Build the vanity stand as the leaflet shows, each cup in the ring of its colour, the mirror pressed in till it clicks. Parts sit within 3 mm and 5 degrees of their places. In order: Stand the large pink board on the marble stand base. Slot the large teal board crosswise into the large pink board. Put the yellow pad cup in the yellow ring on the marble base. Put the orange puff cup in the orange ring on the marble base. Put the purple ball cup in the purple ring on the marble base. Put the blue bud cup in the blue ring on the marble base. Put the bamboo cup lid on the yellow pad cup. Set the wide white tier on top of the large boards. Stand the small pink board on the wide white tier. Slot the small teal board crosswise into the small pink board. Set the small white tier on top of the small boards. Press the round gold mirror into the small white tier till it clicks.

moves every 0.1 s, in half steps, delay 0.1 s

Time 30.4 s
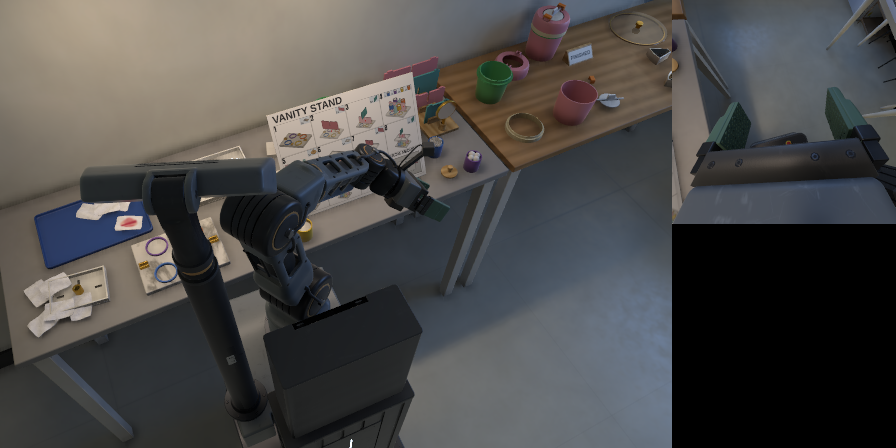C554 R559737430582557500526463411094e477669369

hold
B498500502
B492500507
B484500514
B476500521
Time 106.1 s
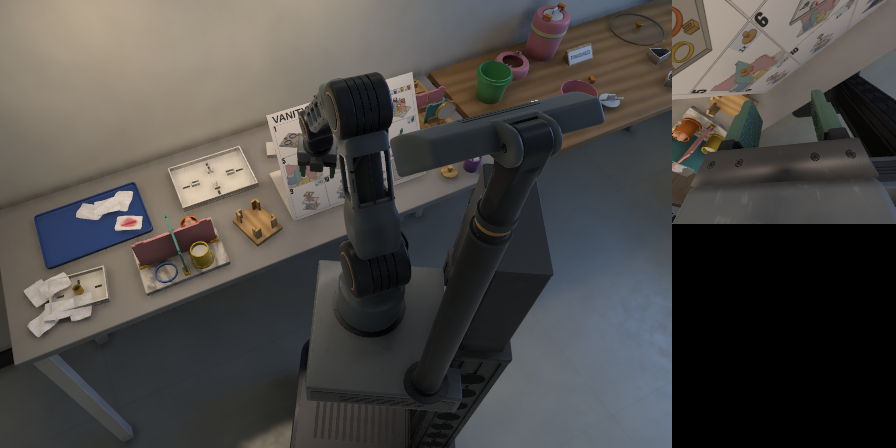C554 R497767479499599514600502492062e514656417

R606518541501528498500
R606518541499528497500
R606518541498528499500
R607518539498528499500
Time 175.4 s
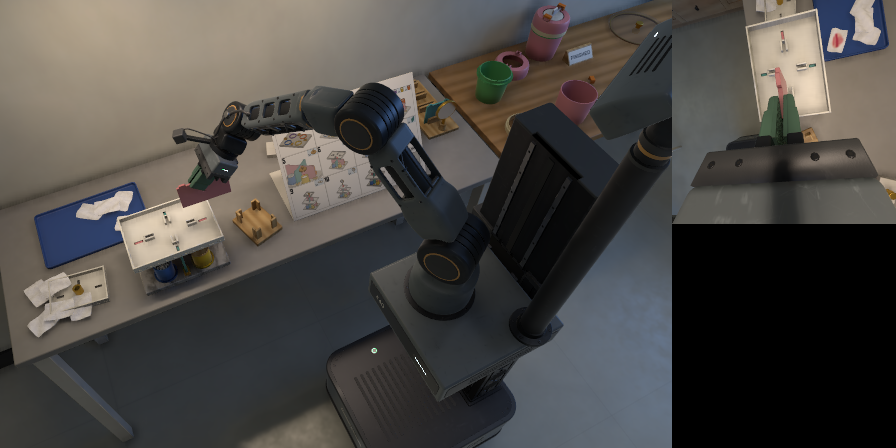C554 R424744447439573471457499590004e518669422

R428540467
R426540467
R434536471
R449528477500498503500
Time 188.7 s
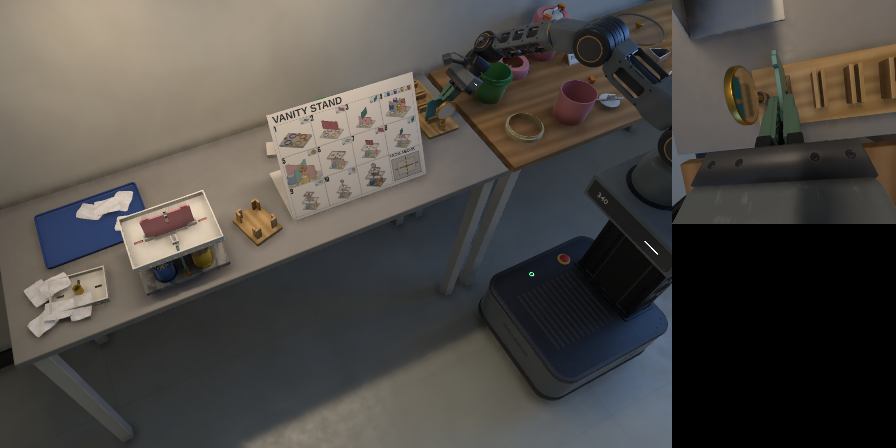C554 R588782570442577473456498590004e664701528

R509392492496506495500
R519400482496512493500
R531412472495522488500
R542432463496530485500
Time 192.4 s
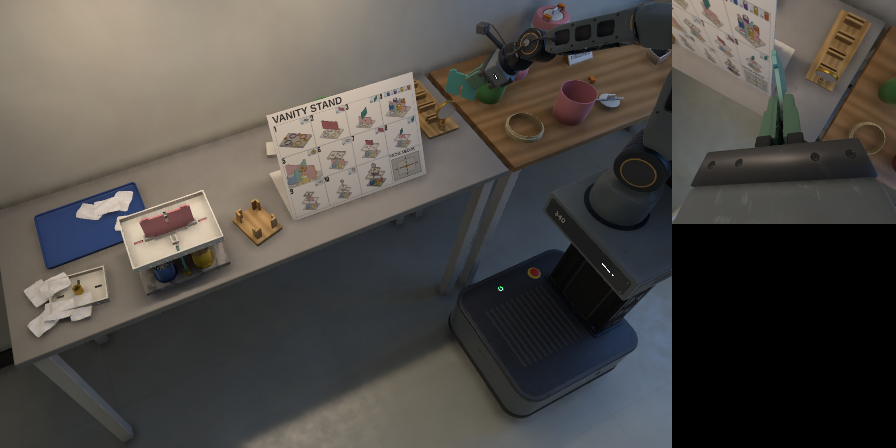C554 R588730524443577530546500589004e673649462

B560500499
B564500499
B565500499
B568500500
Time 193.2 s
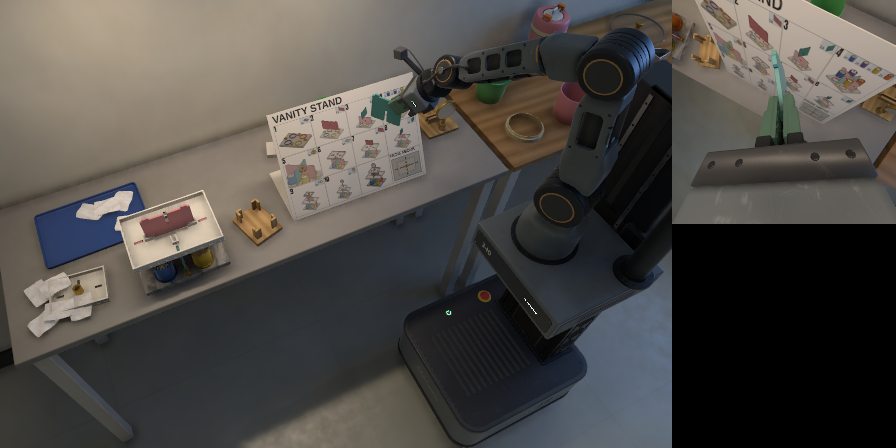C554 R537730499443577530547499588004e623649437

B575500499
B575500499
B575500499
B575500499
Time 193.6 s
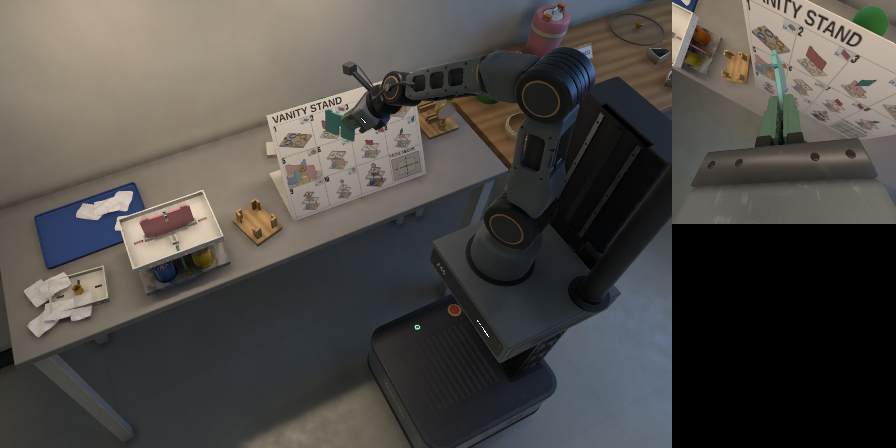C554 R508730485443577530547500588004e594649423

B575500499
B574500499
B572500499
B570500499
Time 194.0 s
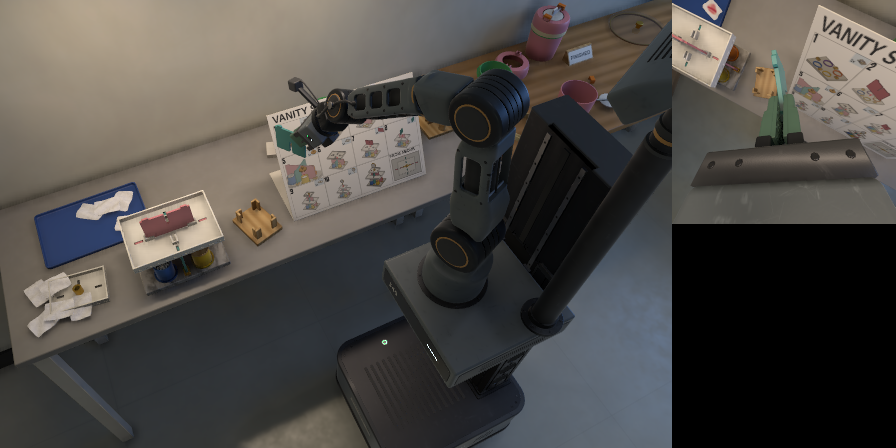C554 R479731471444577531547499588004e564649409

B568500499
B566500499
B563500499
B561500499
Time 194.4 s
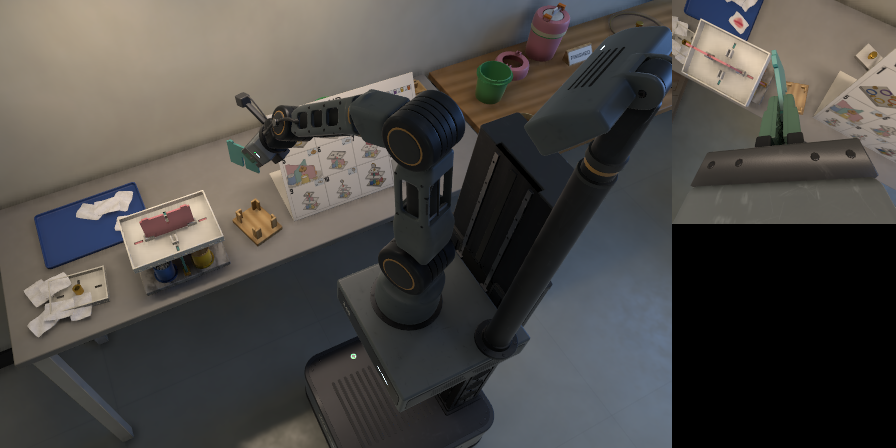C554 R453731458444577531547499588004e538649396

B558500499
B554500500
B551500500
B547500500
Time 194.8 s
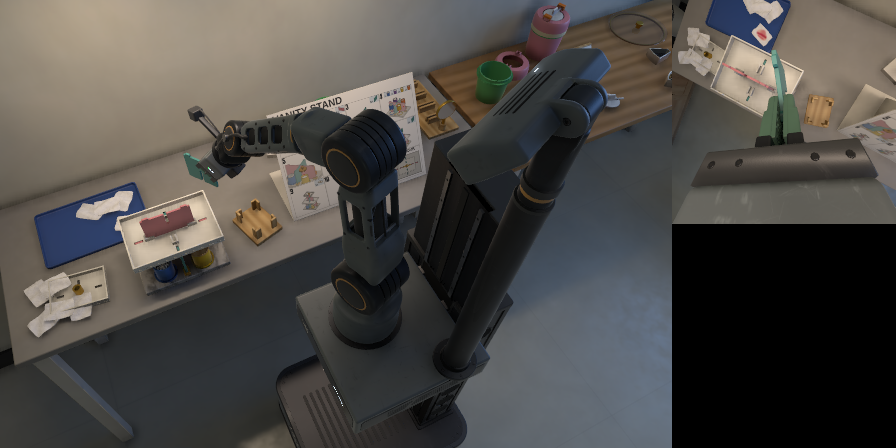C554 R431730448444577531547500588004e515649384

B543500499
B539500499
B534500500
B530500500
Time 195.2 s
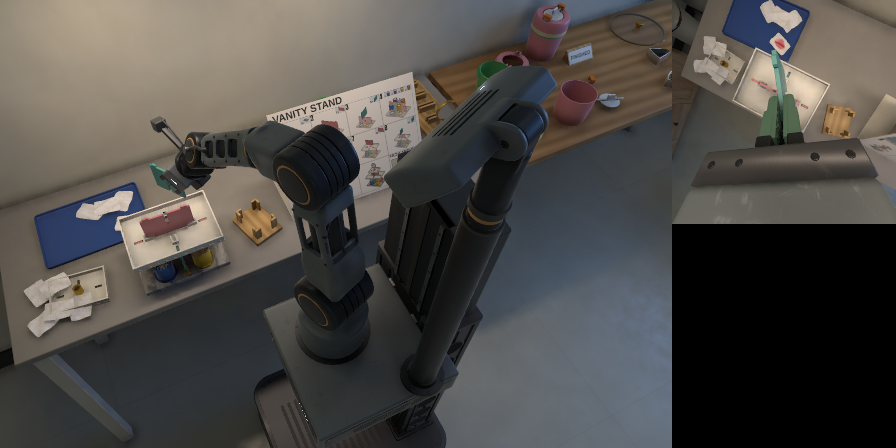C554 R414731440444577531548499588004e497649376

B526500500
B521500500
B516500500
B511500500
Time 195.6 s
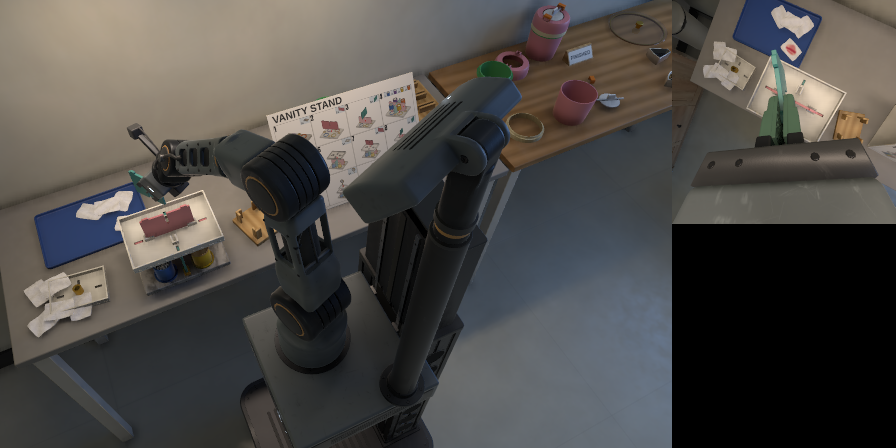C554 R405731435444577531548499588004e487649371

B506500500
hold
hold
hold
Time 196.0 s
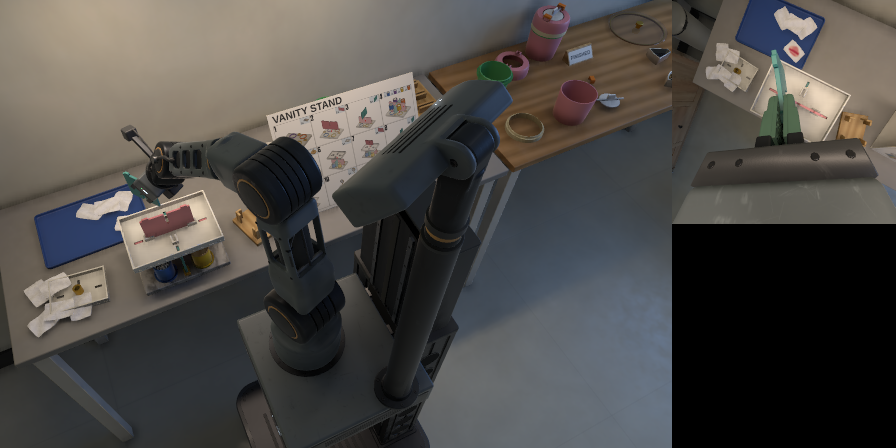C554 R403730434444577531548500588004e484649370

hold
R493500498500502503500
R486498496499504508500
R478498495499508514500
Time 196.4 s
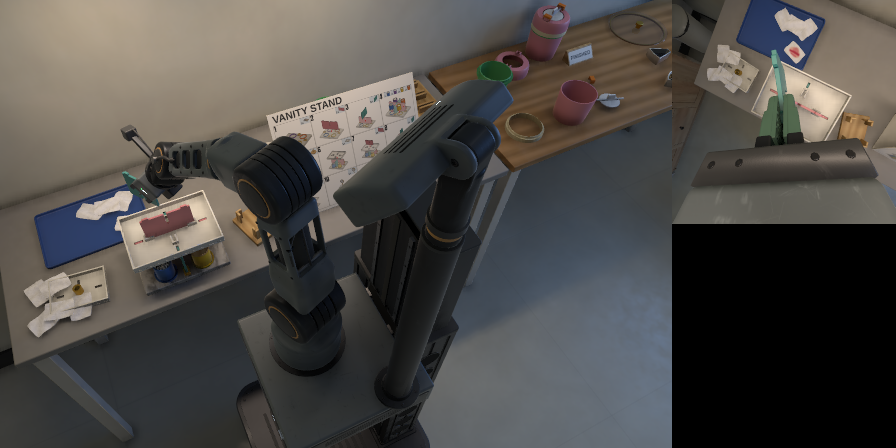C554 R402730434443576531549500587004e484649370

R473496496500514518500
R476498499501516517500
R481498503502516514500
R487500503500518513500
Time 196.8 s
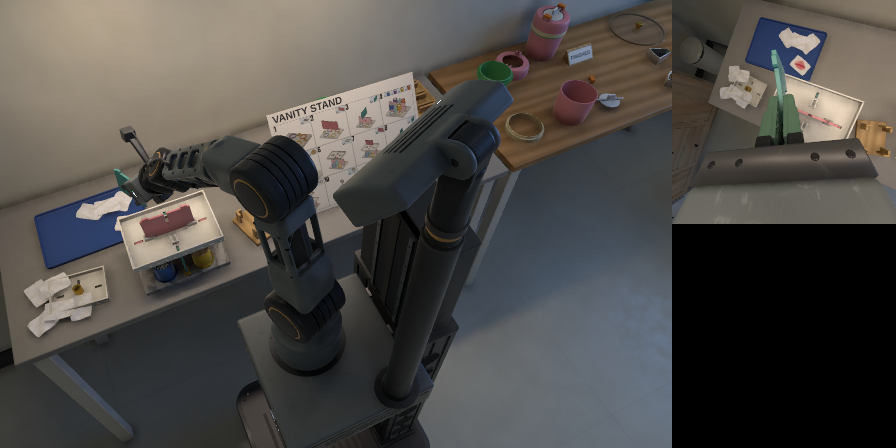C554 R397730434437568538557507582004e483649370

R497510505500526506500
R508520509498532501500
R516524510497534497500
R525528508498534491500
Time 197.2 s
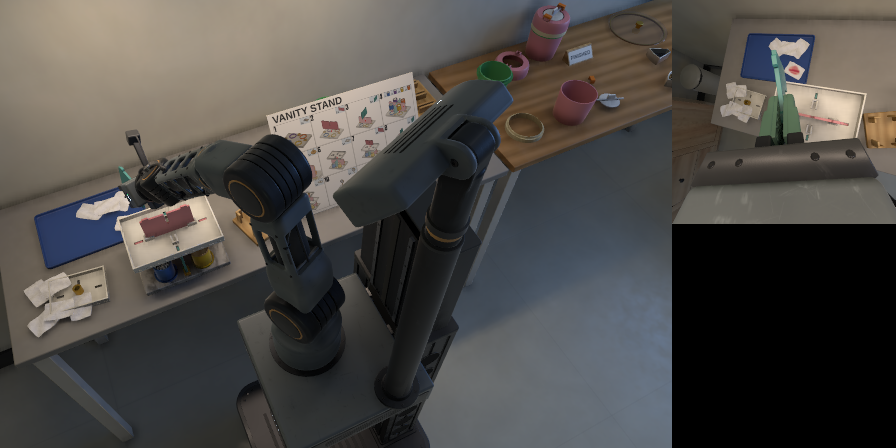C554 R397733435444566549572509569004e481649371

R531532500497532487500
R535534494494530484500
R532532491491524484500
R526524491492518488500
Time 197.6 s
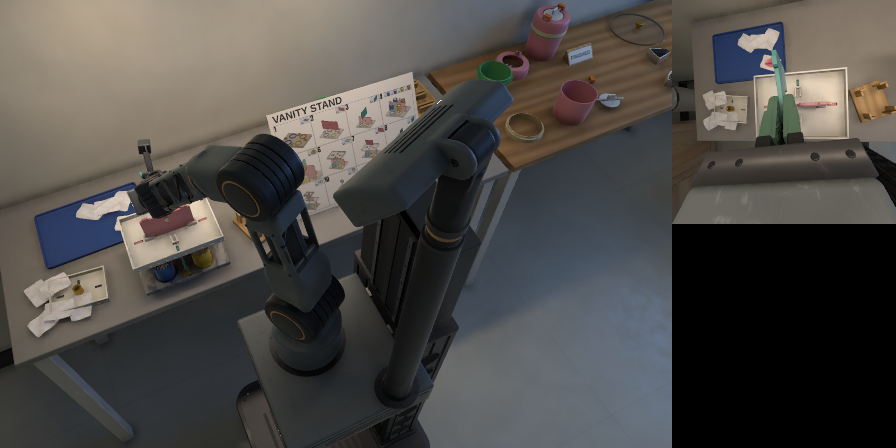C554 R404740435463573558586503550004e478650372

R518516493496512493500
R507508496498506494500
R502504499
hold
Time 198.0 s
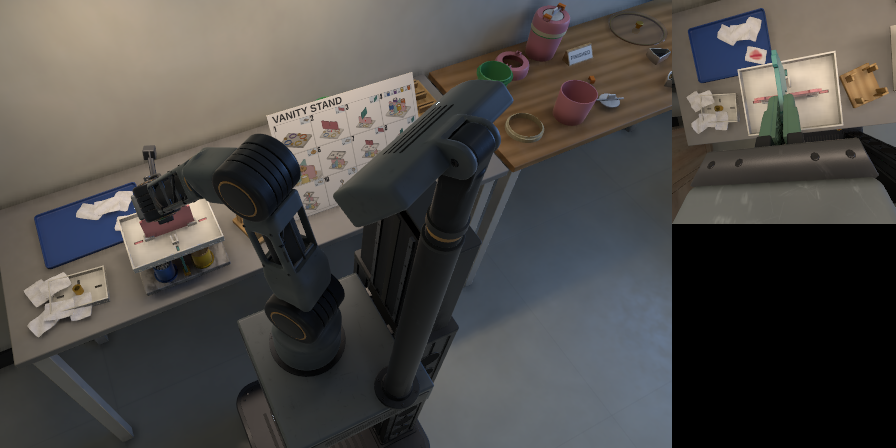C554 R407743434472577558590500544004e476650372

hold
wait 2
R500506500498500501500
R500514500
R500522500
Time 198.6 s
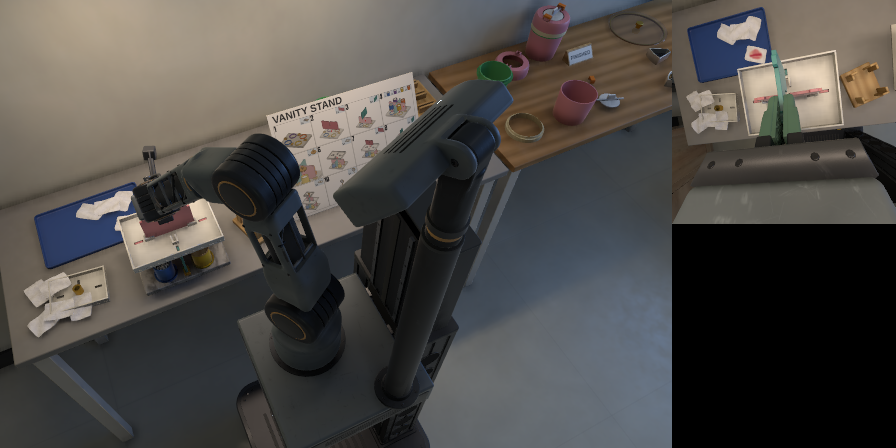C554 R407743434472577557590500544004e476650372

R500528500501500502500
R499536498
R499542498
R500546500
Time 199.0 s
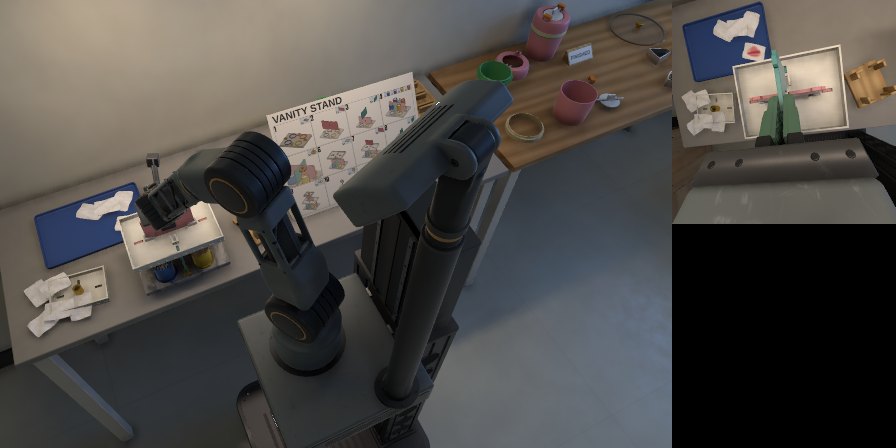C554 R407750434471577558590501544004e472652375

R500544500
R500532500
R500520500
R500508500
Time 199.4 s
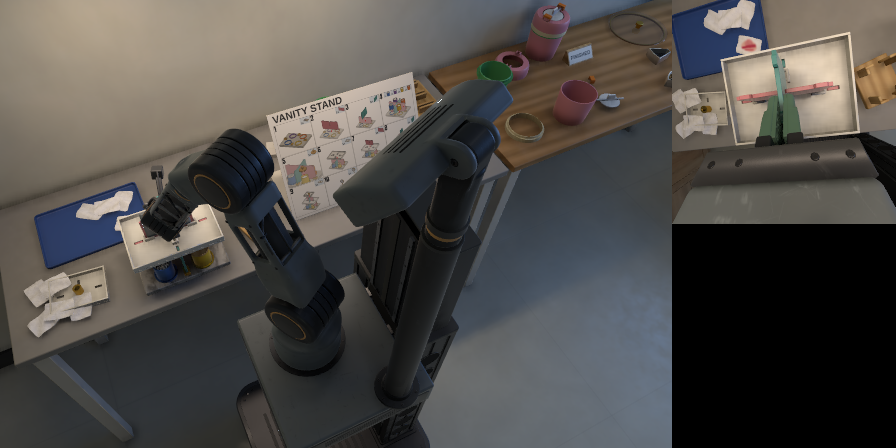C554 R407759434471577558590501544004e466654378

hold
hold
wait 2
R500500500
R502502499
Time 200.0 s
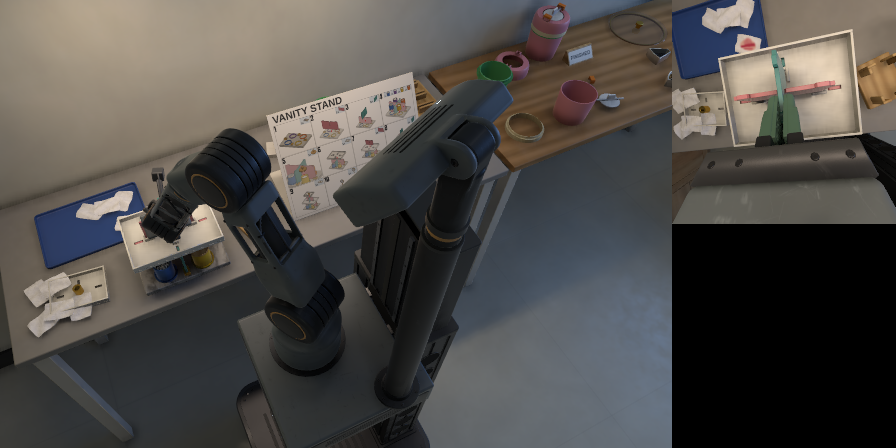C554 R407760434471577558590501544004e465655379

R502506499
R500510500
R500512500499500498500
R500512500
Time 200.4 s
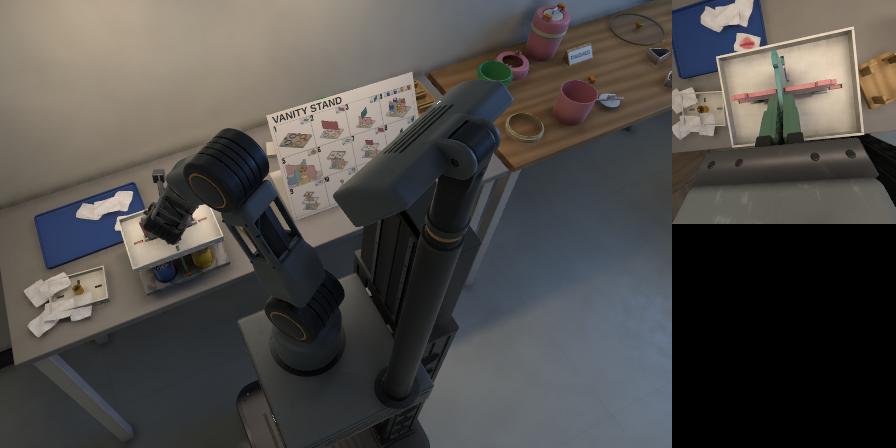C554 R407761434471577557590501544004e464655379

R500510500
R500510500
R500510500
R500502500
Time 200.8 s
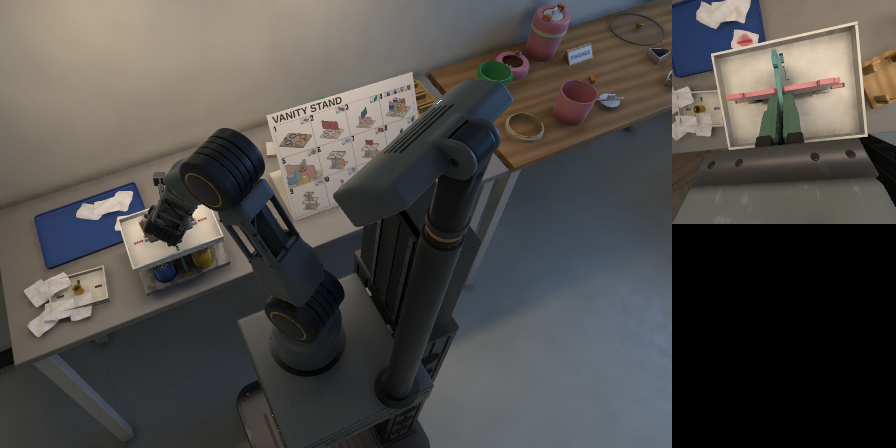C554 R407763434472577557590501544004e462656380

R500500500
hold
hold
R500500500500500500536
hold
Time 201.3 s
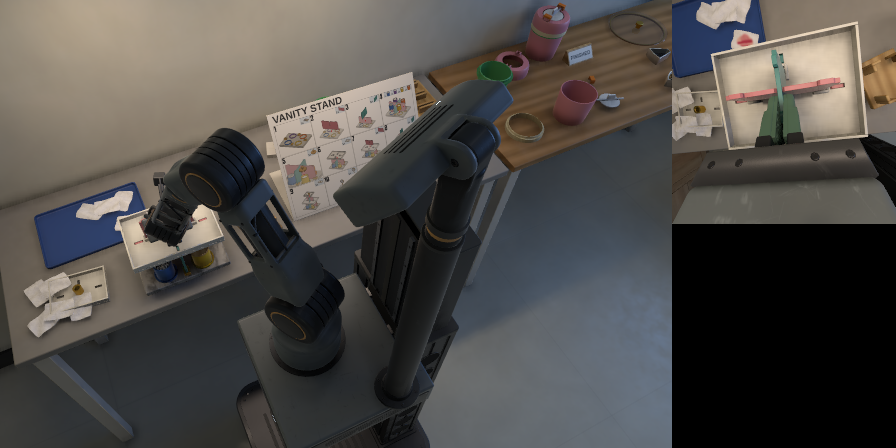C554 R407763434472577557590501544004e462656380

hold
hold
hold
hold
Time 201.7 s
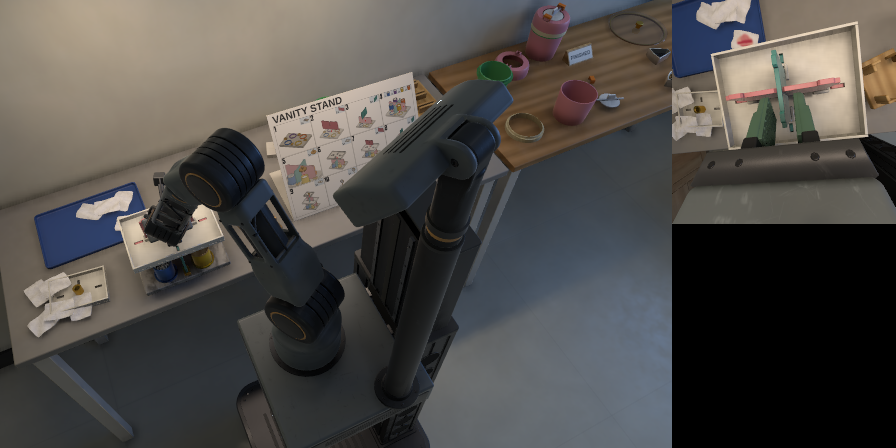C554 R407763434472577557590501544029e462656380

hold
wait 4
R500498500
R500494500
R500476500
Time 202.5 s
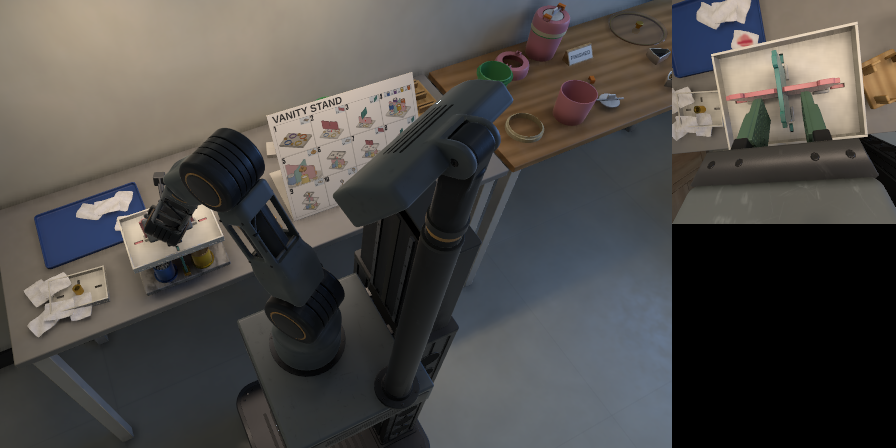C554 R407763434472577557590501544040e462656380

R500454500
R496428498
R482422494500502500500
R450454482500504500500
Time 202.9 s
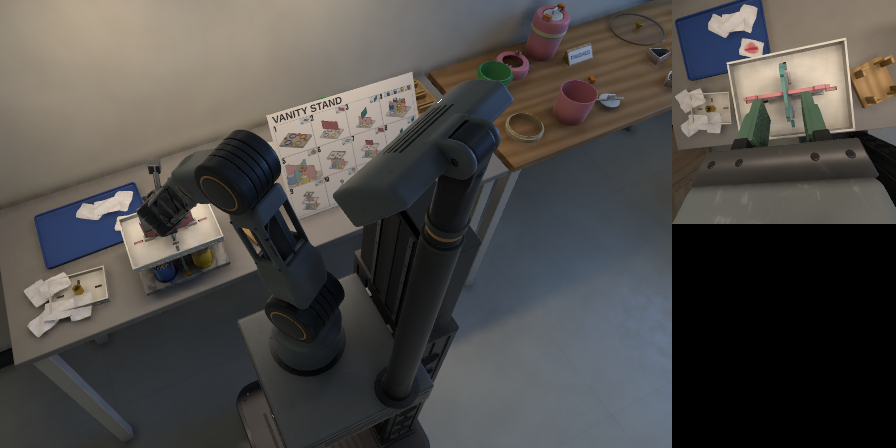C554 R406751434472577557590501543040e469653376

R421496472502508499500
R406522470502510499500
R406530470500508500500
R409532470500508500500
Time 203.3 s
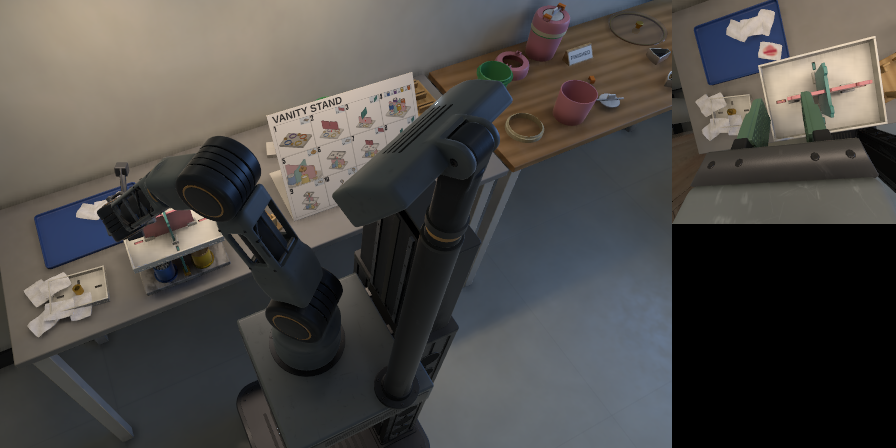C554 R389751428476577559592500538040e462655375

R410532469500508500500
R410534469500508500500
R409536470501508502500
R412542470501508502500
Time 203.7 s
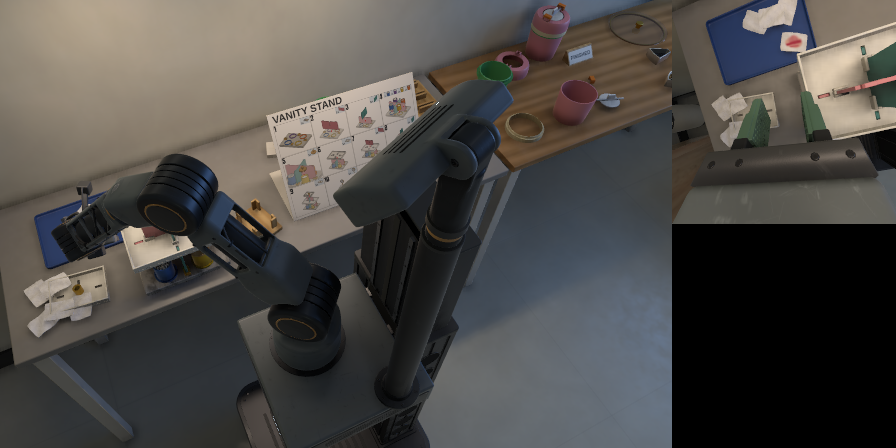C554 R369758421480577560595500532040e445665375

R419548472498508501500
R427562476498506501500
R438574479501506502500
R453586485
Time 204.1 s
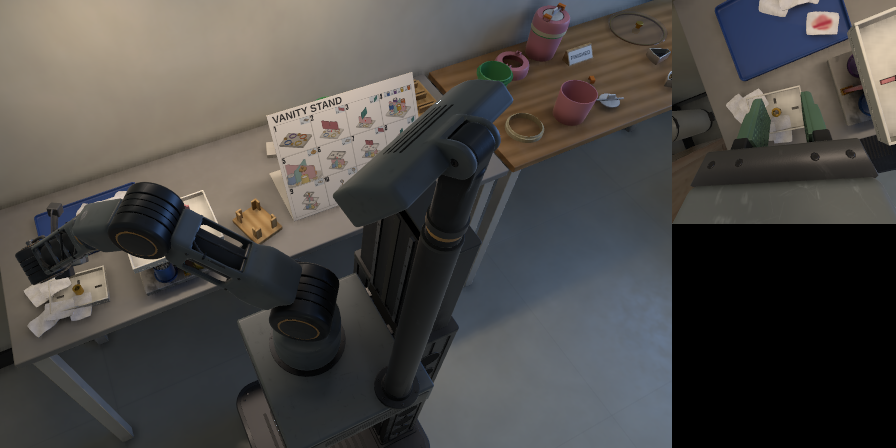C554 R352770415483577561596500527040e430679374

R468586490500502500500
R483574496
R492558499
R497538500
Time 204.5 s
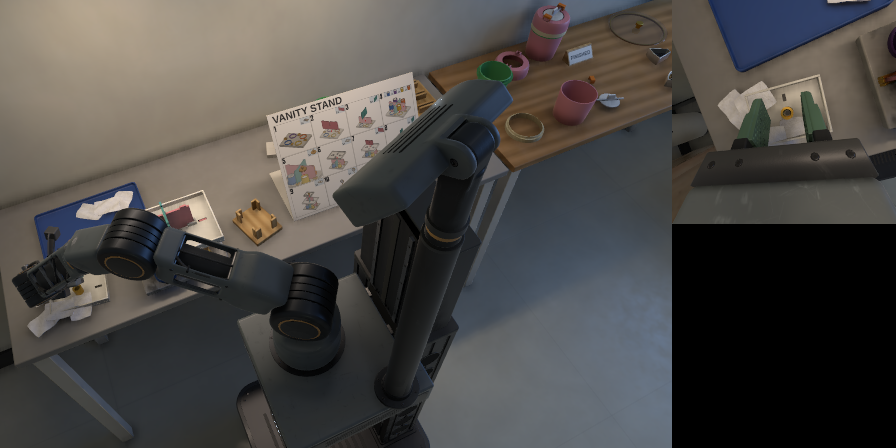C554 R346787413485577562597500525040e420696373

R498520501
R500508500
R500502500
hold
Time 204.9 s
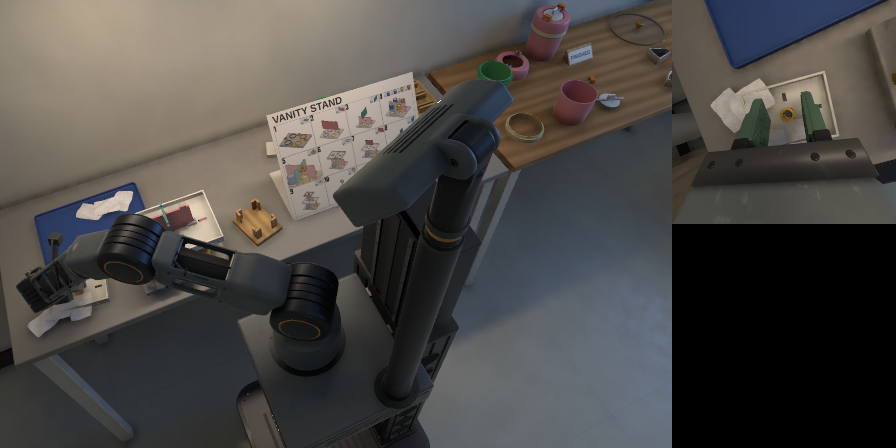C554 R346791413484577562597500525040e418700373

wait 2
R500514500
R499530498500502503500
R499540498
R498540501500500500500
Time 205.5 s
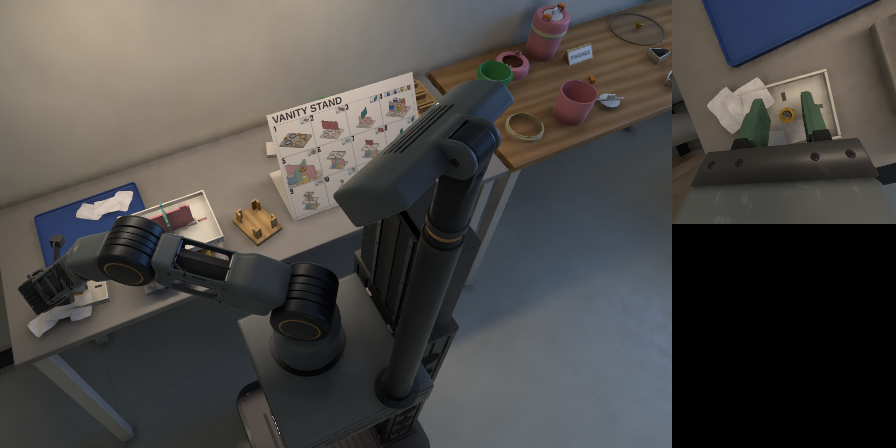C554 R346794413484577562597501524040e418702373

R500530500
R500518500
hold
R500502500
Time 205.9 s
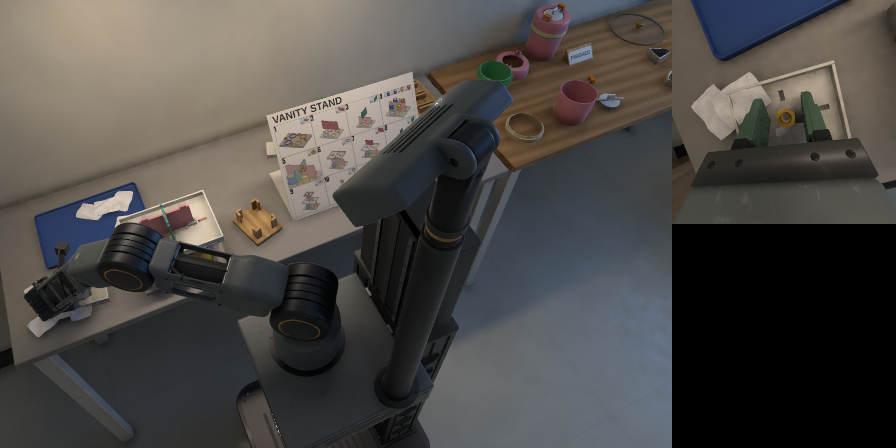C554 R345801413484577562597501524040e416707373

hold
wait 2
R500498500500500500460
hold
R500500500
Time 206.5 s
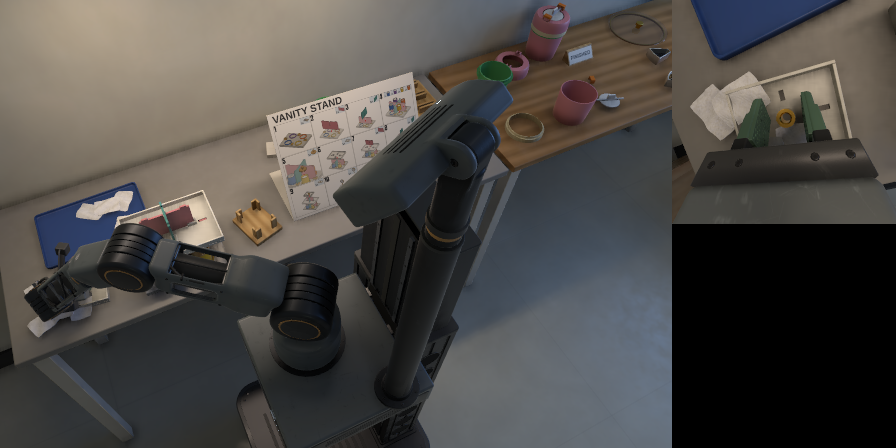C554 R345801413484577562597501524040e416707373

hold
hold
hold
hold
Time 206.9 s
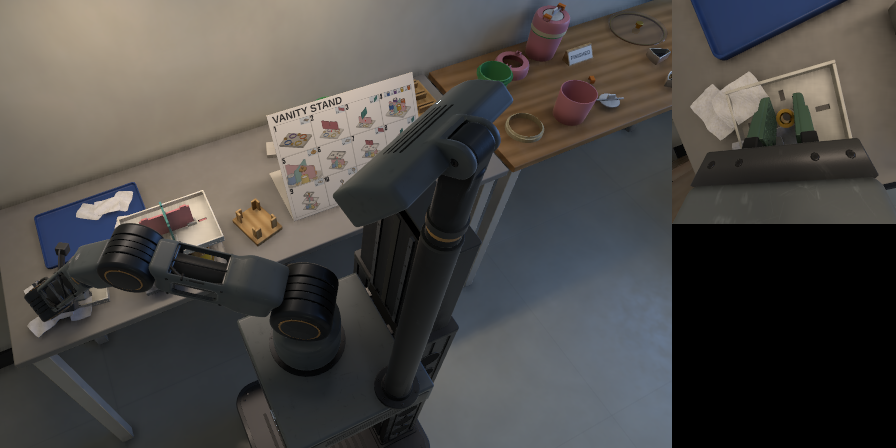C554 R345801413484577562597501524022e416707373

hold
R500496500
R500486500
R500472500
R500460500
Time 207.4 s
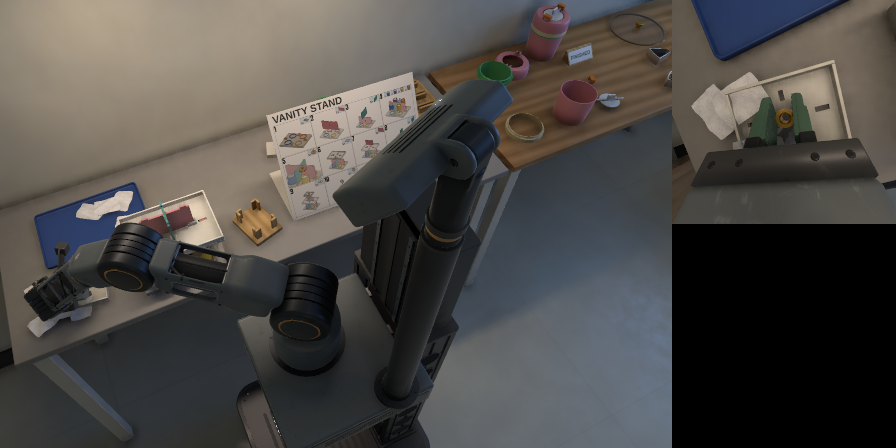C554 R345800413484577562597501524021e416706373

R500458500
R500466500
R500480500
hold
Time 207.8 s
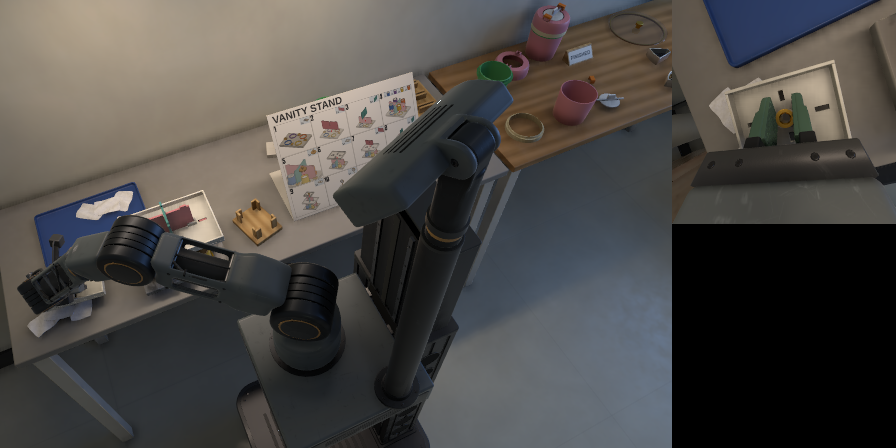C554 R345792413484577562597501524021e418700373

R500498500
hold
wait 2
R500482500
R503462500
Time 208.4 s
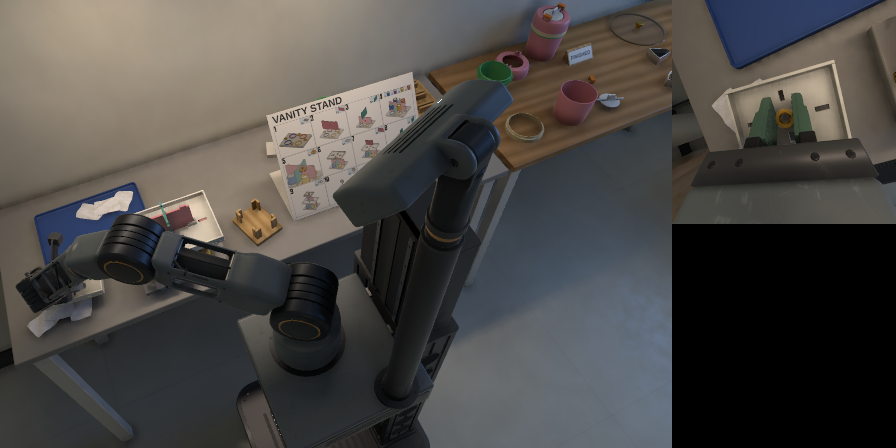C554 R345791413484577562597501524021e418700373

R507438502
R510422505
R518410509
R527404514500498500500
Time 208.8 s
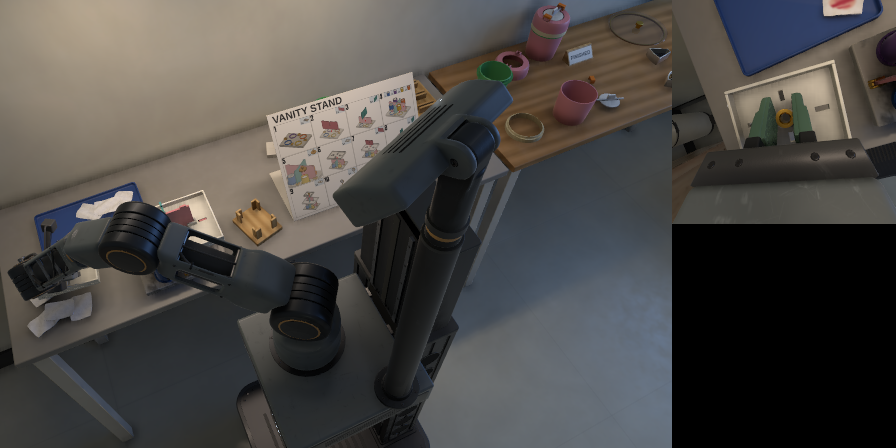C554 R347776414484577562597501524021e422691373

R540406519
R551414523500498500500
R561428529500498500500
R569438535502498499500
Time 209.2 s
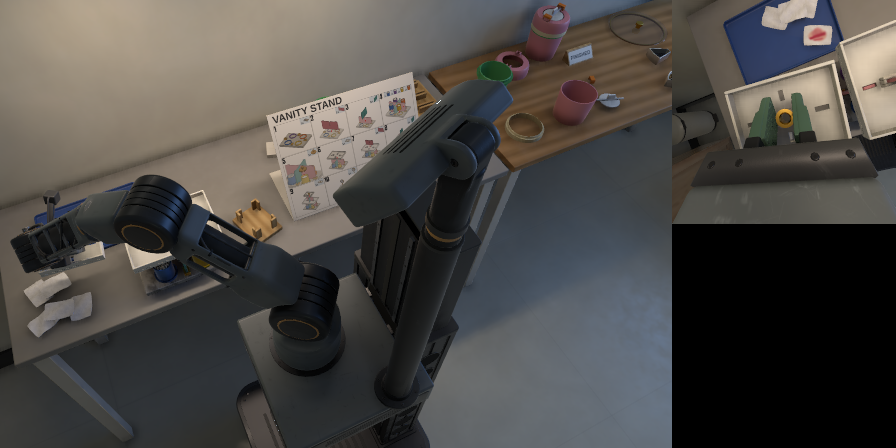C554 R357757418482577561596501526021e433675374

R578450539502496499500
R583460539500496500500
R587470541500496500500
R590476544499496498500
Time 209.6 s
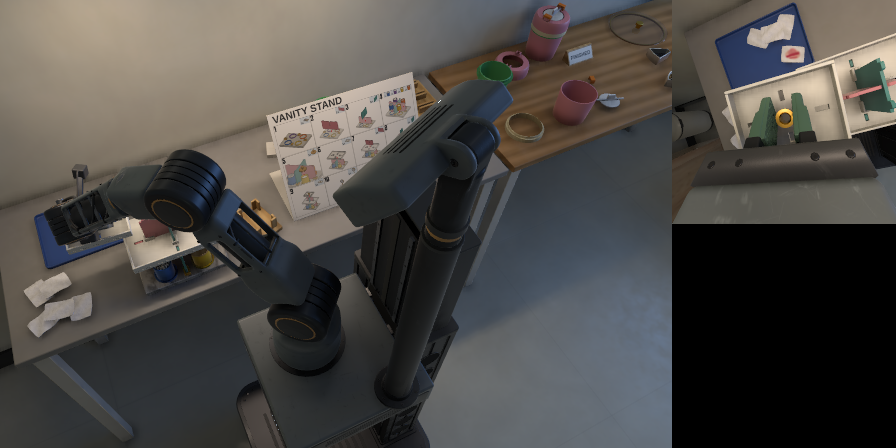C554 R374747426480577561596501529021e448662375

R590478544499496498500
R589480543502496499500
R587492541502496499500
R579508538
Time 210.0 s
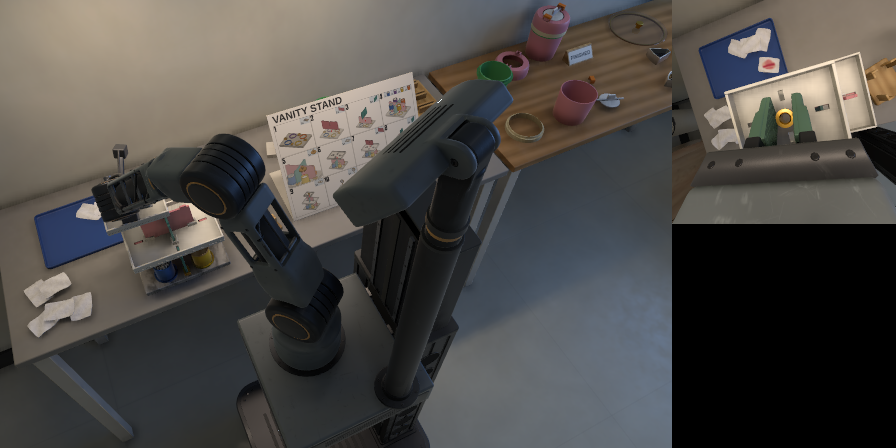C554 R394743436479576561595501533021e463655376

R553528526500498500500
R527542514
R510536505
R504522502
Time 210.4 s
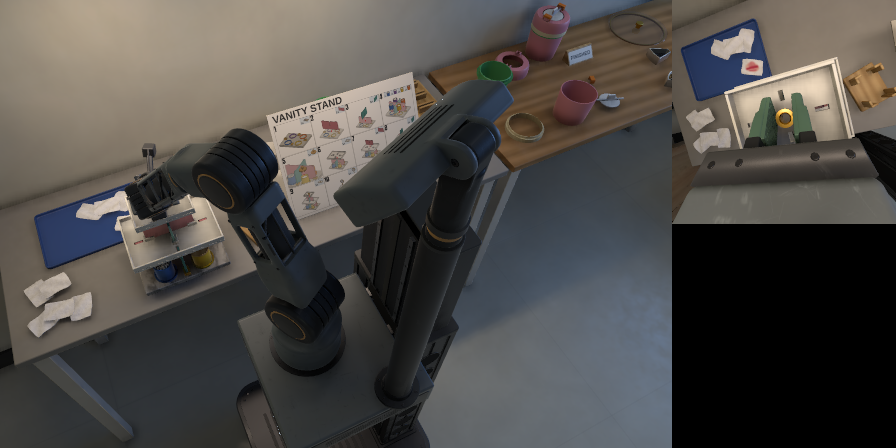C554 R404749441478577560594501534021e468653378

R502508499
hold
hold
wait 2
R498502501
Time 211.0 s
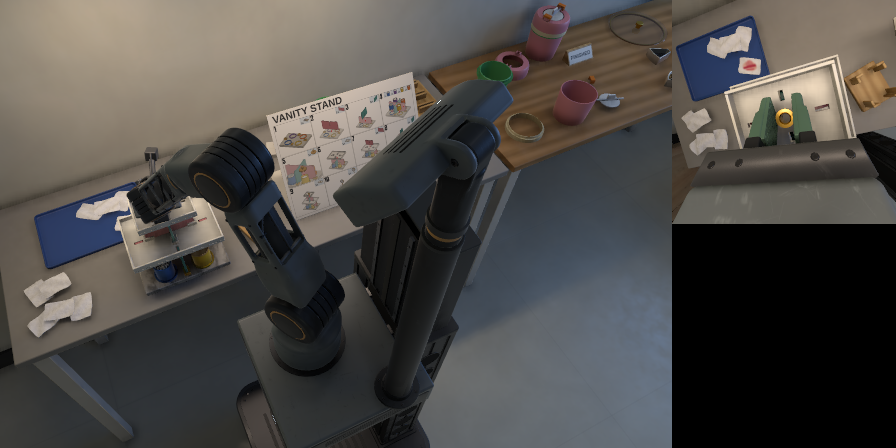C554 R404751441478576560594501534021e466654379

R498506501
R498510501
R499512498
R499510498
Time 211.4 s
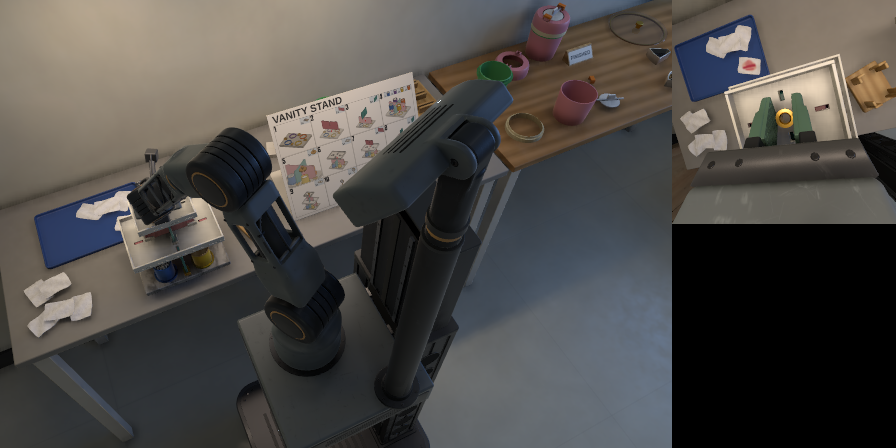C554 R404753441478576561594501534021e465655379

R500510500
R500512500
hold
R502502499
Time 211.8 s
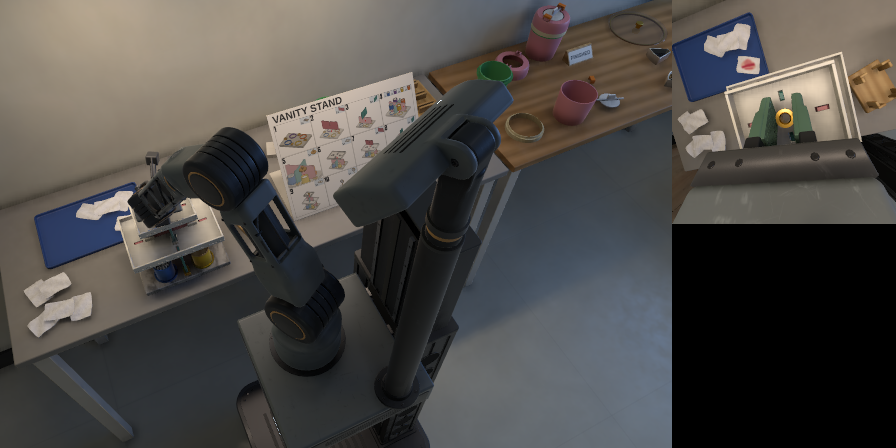C554 R403755441478576561594501534021e464655380

R500500500
hold
hold
R500500500500500500513
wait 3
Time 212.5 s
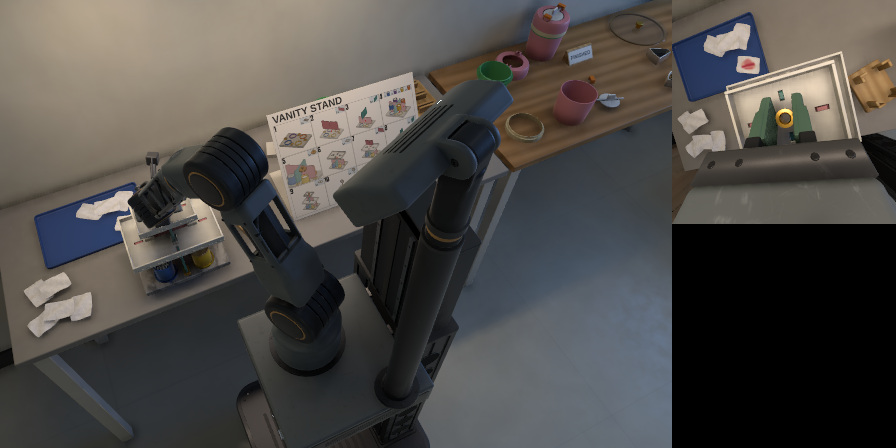C554 R404755441478576561594501534021e464655380

hold
hold
R500492500
R500474500
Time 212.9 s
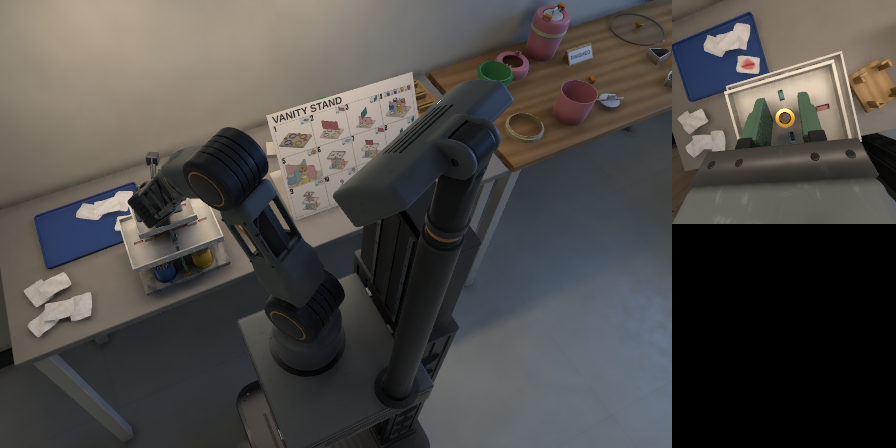C554 R404755441478576561594501534034e464655380

R498458501501496502500
R494454505504486505500
R490458506506476508500
R488468505506472508500
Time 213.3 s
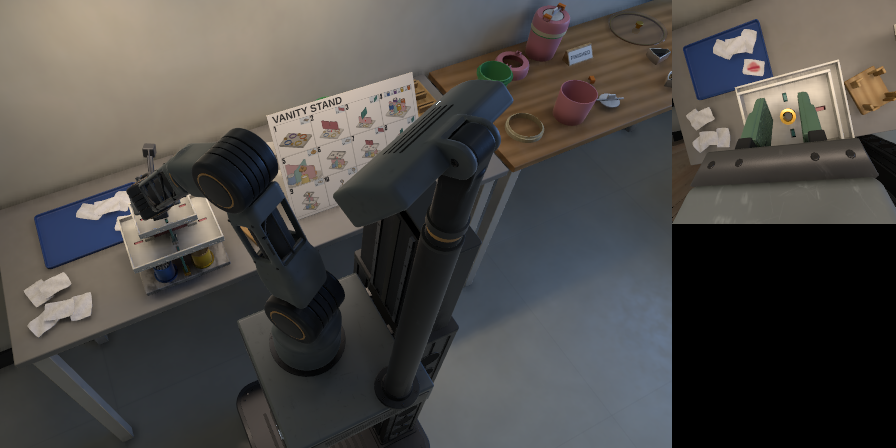C554 R403747441474575560592502538034e469653378

R490474501506472508500
R493480495505470506500
R497482490504468505500
R500482487501468502500
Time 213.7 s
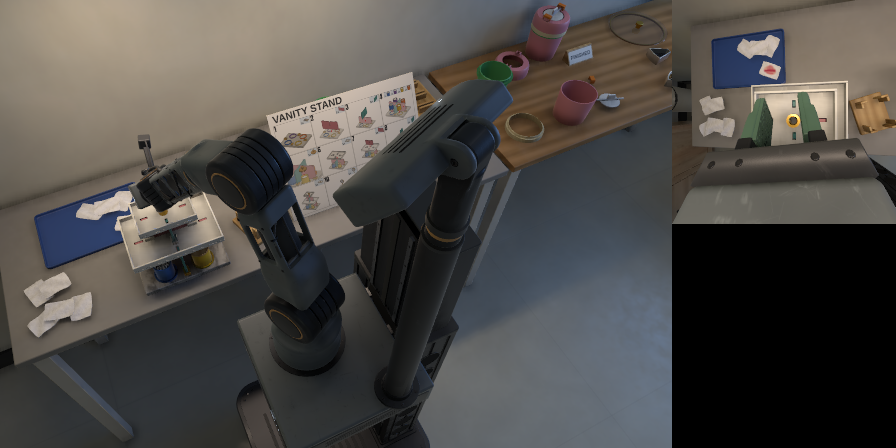C554 R401741442457571557582504557034e474651376

R505486485500470500500
R513490484499470496500
R519496482499472493500
R521498482498474491500
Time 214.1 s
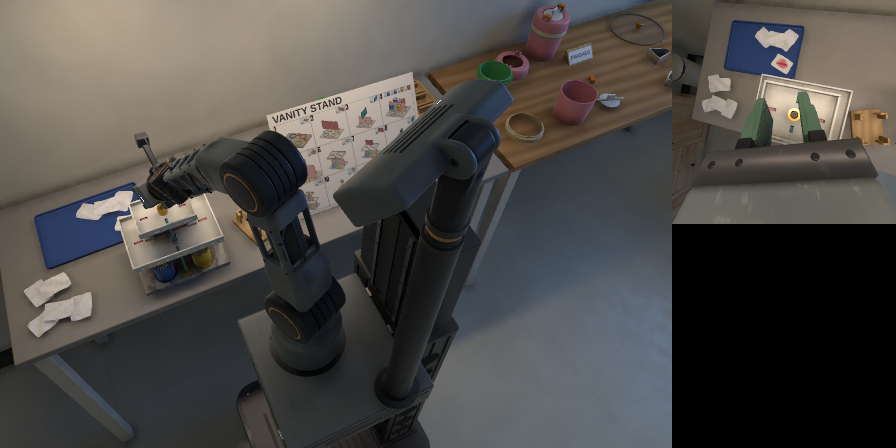C554 R402738438446571545566503575034e479650373

R521502485497480490500
R518504490496486493500
R512502492499492496500
R506500498500496497500
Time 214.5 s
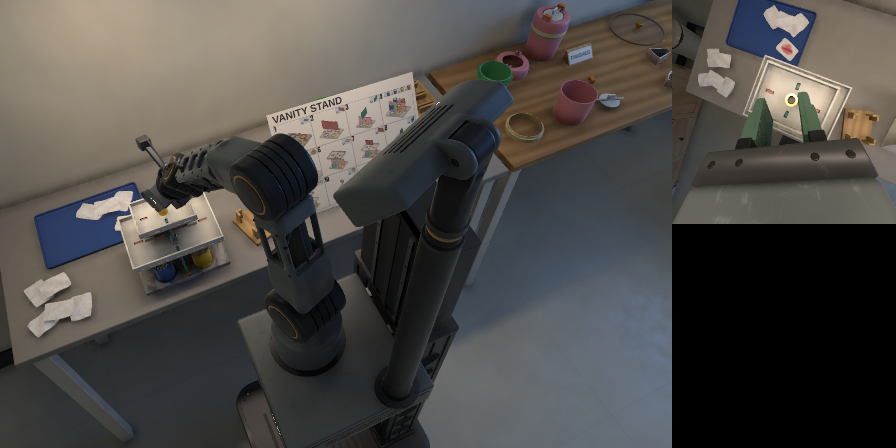C554 R406738435444574536555501583034e483649372

R502500499
hold
hold
hold
